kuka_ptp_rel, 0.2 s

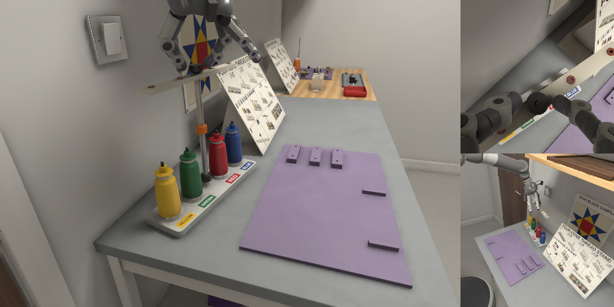R joints -13 36 -12 73 -38 63 134, 794 -40 326, 35 -38 -86, -73 -69 1, 36, tips 0 -30 177, 30 125 156, 0 28 178, -30 126 156. Torso joints 793. Base. Camera 511 503 404, 33 -83 -44, -94 -35 -4

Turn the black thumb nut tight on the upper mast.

PTP_REL {A1 6.99, A2 -4.37, A3 6.69, A4 6.65, A5 5.59, A6 -11.01, A7 -15.50}
GRIP(34.2)
SET_middle({middle_x 0.0, middle_y -1.2, middle_z -0.1})
